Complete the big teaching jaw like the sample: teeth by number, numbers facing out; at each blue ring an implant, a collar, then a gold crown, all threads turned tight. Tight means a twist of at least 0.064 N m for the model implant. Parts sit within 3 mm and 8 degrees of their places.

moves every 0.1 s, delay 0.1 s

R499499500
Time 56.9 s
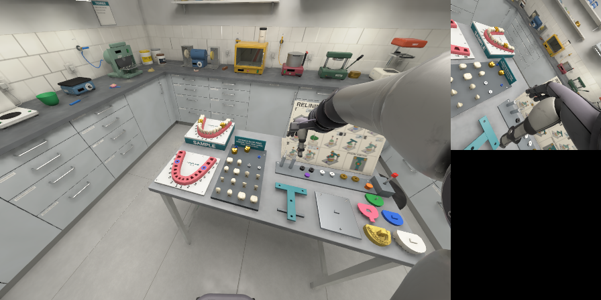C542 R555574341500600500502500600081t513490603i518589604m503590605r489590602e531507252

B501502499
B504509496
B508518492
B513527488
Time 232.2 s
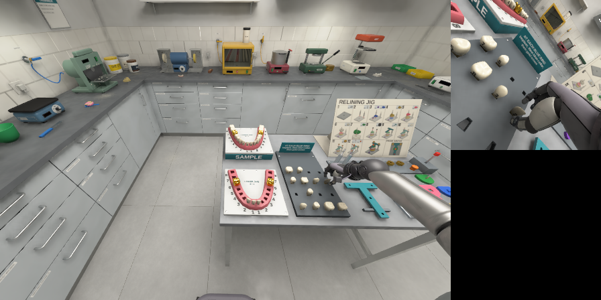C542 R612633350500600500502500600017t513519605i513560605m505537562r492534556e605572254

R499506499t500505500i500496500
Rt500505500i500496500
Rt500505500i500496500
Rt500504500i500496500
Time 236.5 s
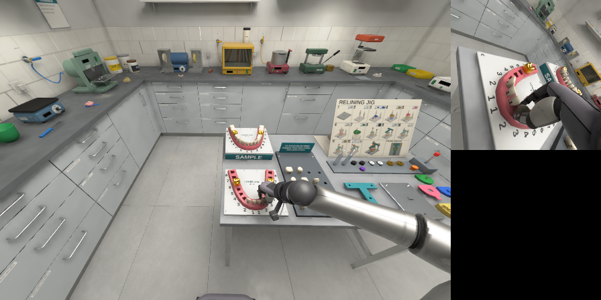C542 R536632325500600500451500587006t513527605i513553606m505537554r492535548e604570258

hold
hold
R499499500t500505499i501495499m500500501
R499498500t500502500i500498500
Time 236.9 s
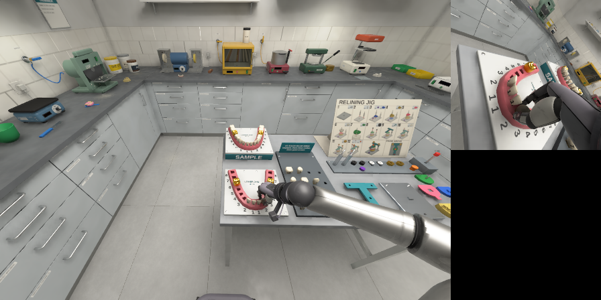C541 R536633325500600500451500587006t513527605i513553606m505537554r492535548e604571258

Rt500499500i500501500m500500499
Rt500498500i500502500m500500499
Rt500497500i500503500
R499498500t500496500i500504500
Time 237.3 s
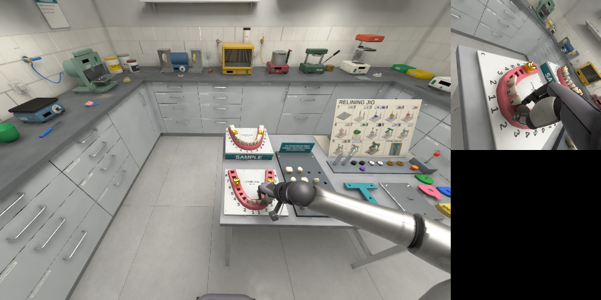C542 R536632325500600500451500587008t513525605i513555606m505537553r492535548e604570258

R499490500t500488500i500511500m500501503r500499503
R501480499t500487499i500511499m500499506r500499505
R507475498500505499500m500499506r500499505
R517475497500509499500m500499506r500499504
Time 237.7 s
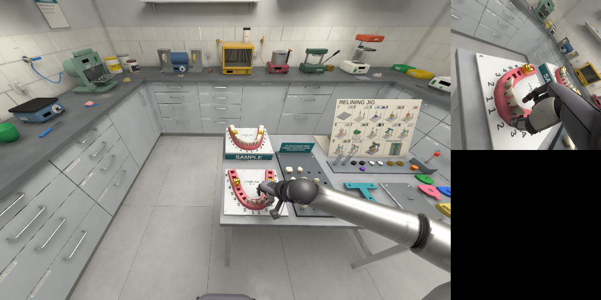C542 R537629325500600500451500587024t513514605i513566606m505537557r492534552e604570258

R533482496500515500500r500500503
R548490494500519500500r500500502
R559496493500522500500
R563499492499522500500
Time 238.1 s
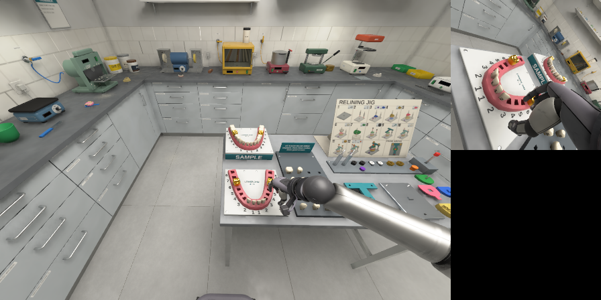C542 R548623324500600500466500594029t513511604i513568605m505536562r492534555e607571249

R562500493500522500500
R558503493500521500500
R545508494500519499500
R530512496500515499500
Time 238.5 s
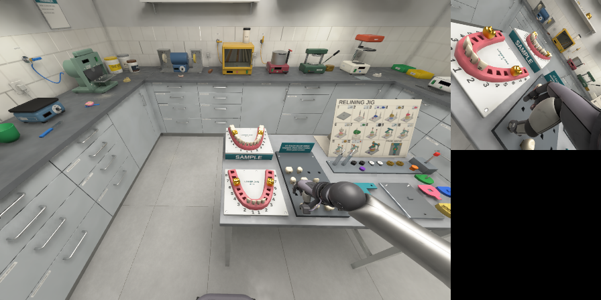C541 R568624322499600500491500600029t513511604i513568605m505536562r492534555e609577235

R516511498499510499500
hold
hold
hold
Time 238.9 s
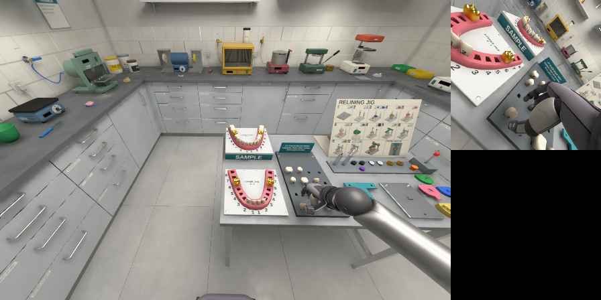C541 R574627321500600500502500600029t513511604i513568605m505536562r492534555e609579231

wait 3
R498506500t500505500i500495500
R498513500
R498518500
R498517500t500504500i500496500
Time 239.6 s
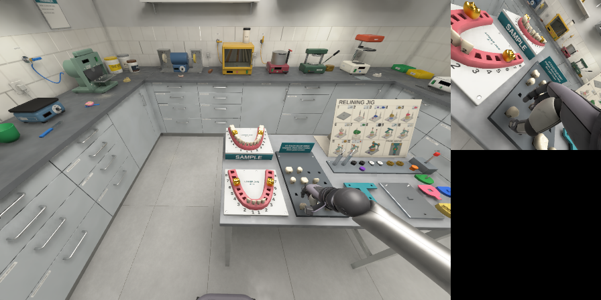C541 R574629321500600499502501600024t513514604i513565605m505536562r492534555e609579231

R499514500t500503500i500496500
R499510500t500503500i500496500
R499506500t500503500i500496500
R499503500t500503500i500496500
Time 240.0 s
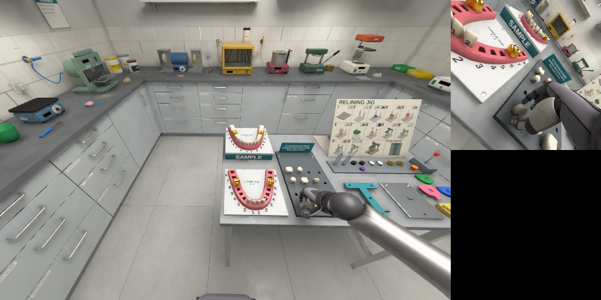C541 R574634321500600499502501600018t513517604i513560605m505536562r492534555e609578232

Rt500503500i500496500
Rt500503500i500496500
Rt500503500i500496500
Rt500503500i500496500
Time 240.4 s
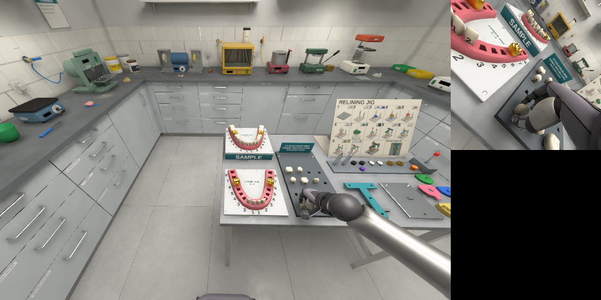C541 R574635321500600500502500600013t513521604i513556605m505536562r492534555e609578232

R499497500t500504500i500496500
R499494500t500501500i500498500
R499485500t500506499i501493498m500500499r500500499
R498475500500501500500t501511497i502488496m500500497r500500497
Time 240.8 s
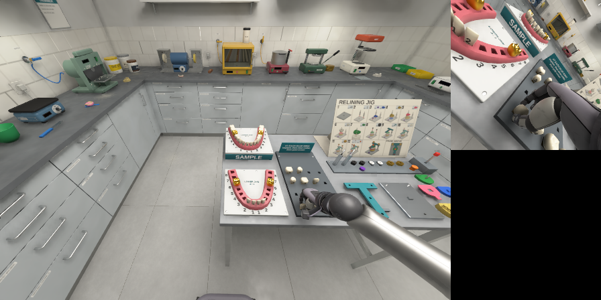C541 R574634321500600500502500600010t513522605i513554606m505536562r492534555e609578232

R497465500500506500500t501514496i502487495
R492459501500512500500t501515496i502487496m500500497
R475465504500520500500t501514496m500500497r500500498
R455474507500525500500r500500498
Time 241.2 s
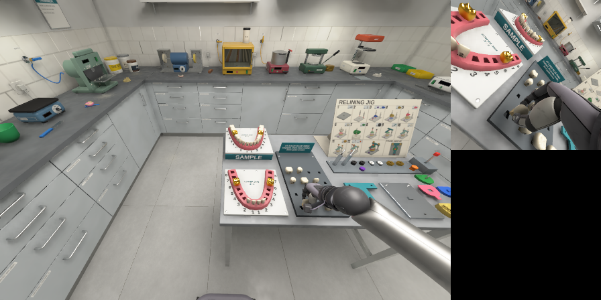C541 R573624321500600500508500600008t513524604i514552605m505536559r492534552e609578232

R439485510500527499500m500500497r500500498e489467572
R432493511501528499500e477466585
R429498511501527500500i501486495m500500497r500500498e464470590
R428499511501527500500
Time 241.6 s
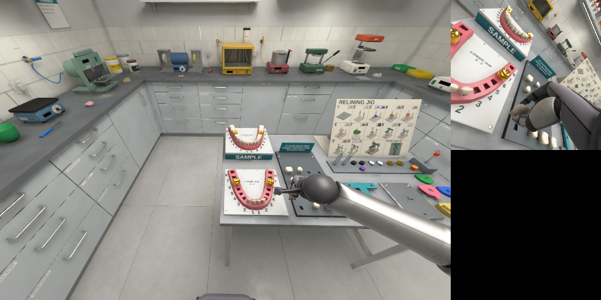C541 R557618324500600499536501593008t513524604i514553605m505536556r492534550e606568252

R427499511501527501500
R428501510500527500500m500501499r500501498
R433508509500527500500
R441515507500526500500e428488550
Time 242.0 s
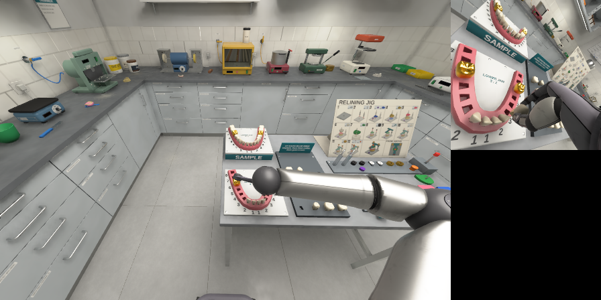C542 R534618327500600499563500578008t513524604i513553605m505536554r492534549e588560281

R460523504501520500500e444490532
R479526501501513500500r500501499
R493519500
hold
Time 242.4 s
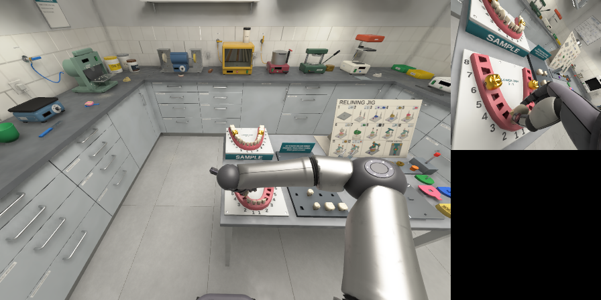C542 R519624329500600499580500560008t513524604i513553605m505537553r492535547e569557294

hold
R499501499
R499500499
hold
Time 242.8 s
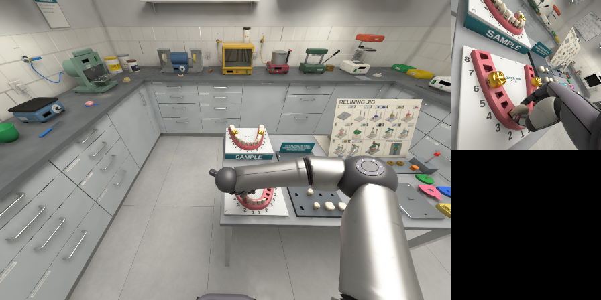C542 R519627329500600500581500559008t513524604i513553605m505537553r492536546e567558295

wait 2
R501500499
R501504499
R500508499
R499512499
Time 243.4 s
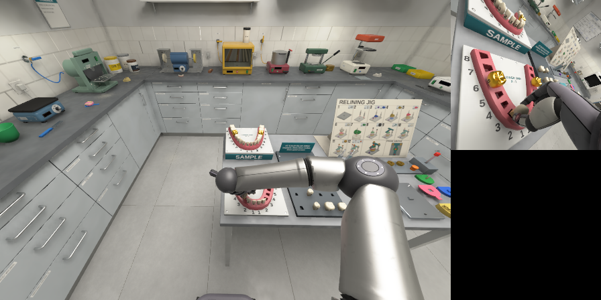C542 R519627329500600500581500559008t513524604i513553605m505537553r492536546e568558295

R498515499
R498512499
hold
hold
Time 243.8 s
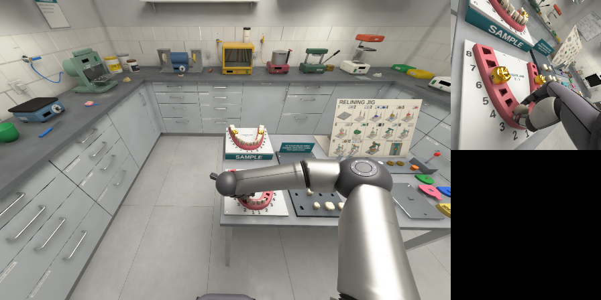C542 R519632329500600500581500559008t513524604i513553605m505537553r492536546e567560295

hold
R499499499t501510498i502490497
Rt500503499i500496499
Rt500499500i500501500
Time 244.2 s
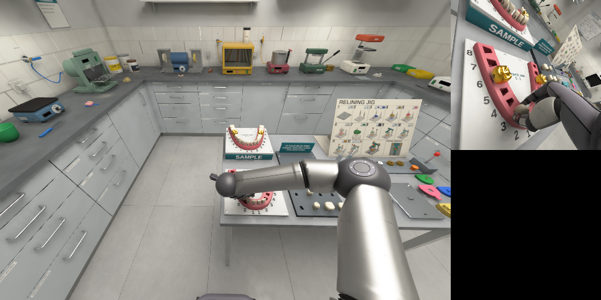C542 R519632329500600500581500559008t513524604i513553605m505537553r492536546e567560296

Rt500498500i500502500
Rt500497500i500503500
R499497499t500496500i500504500
R499488499t500488500i500513500m500499504r500499504
R502477500t500490500m500499506r500499505
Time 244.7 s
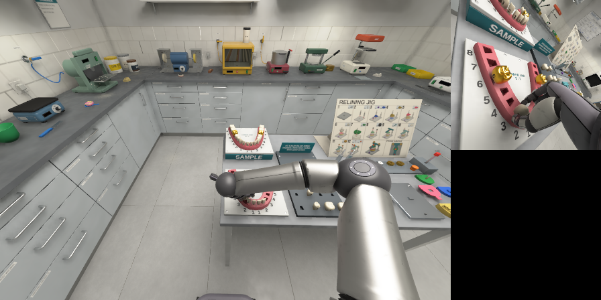C542 R519632329500600500581500559013t513521604i513556605m505537553r492536546e567560296

R512473503500495500500m500500507r500500506e518488488
R526475506500489500500m500500505r500499505e532490480
R544484511500484500500m500500504r500499504e547495470
R558491515500481500500m500500502e556501460
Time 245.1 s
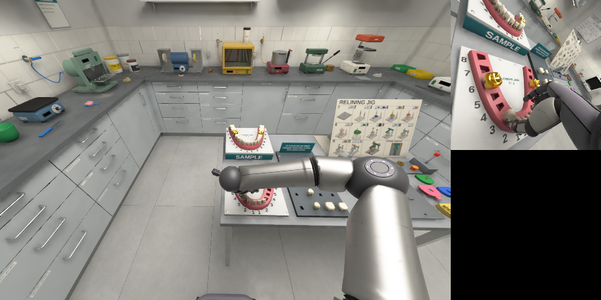C542 R523625330500600500578500562028t513511604i513568605m505536560r492535553e572556292

R567497516500479500500
R570499517501478500500
R571499517501478500500
R571499517501478499500
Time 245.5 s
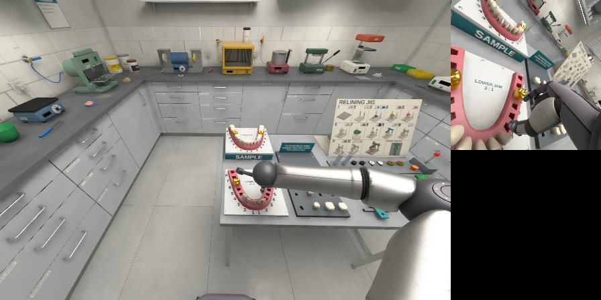C542 R543623336499600499562501578029t513511604i513568605m505536562r492534555e590557278

R571499517500477499500
R571499518500477499500
R572499518500478499500
R572500518501478499500
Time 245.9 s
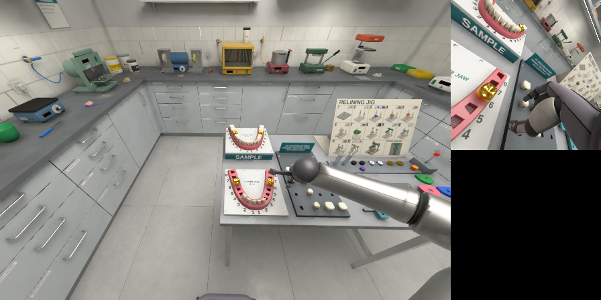C542 R566623342499600499540501592029t513511604i513568605m505536562r492534555e602563261

R571500518501478499500
R567501517501479500500
R553506514501481499500
R537512509501484499500
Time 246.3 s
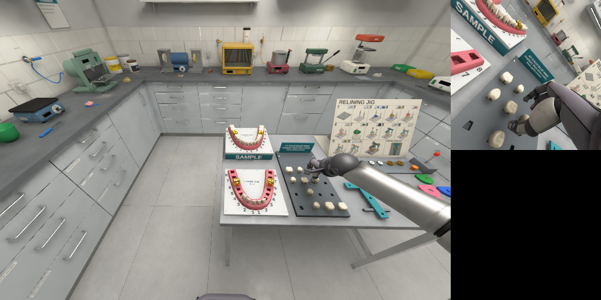C541 R590623348499600499516501599029t513511604i513568605m505536562r492534555e605567253

R520511505
R509506502
hold
R499500500500499500500
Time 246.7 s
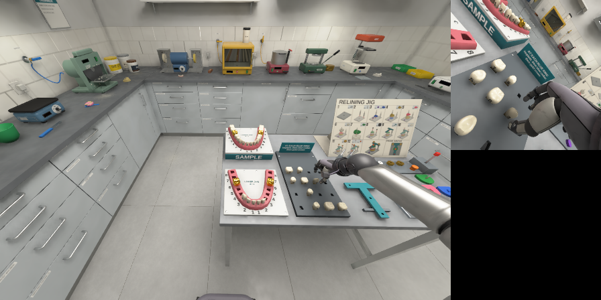C542 R600627350500600500503500600029t513511604i513568605m505536562r492534555e605568254

R499499500
hold
hold
hold
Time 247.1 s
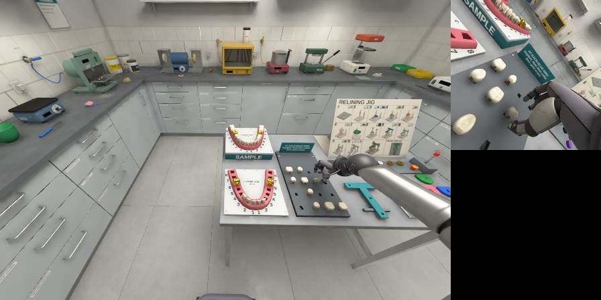C542 R600627350500600500502500600029t513511604i513568605m505536562r492534555e605568254

R499506499t500505500i500495500
R499513499e500505502
R499517499t500505500i500495500e500507503
R499517500t500504500i500495500
R499514500t500504500i500495500
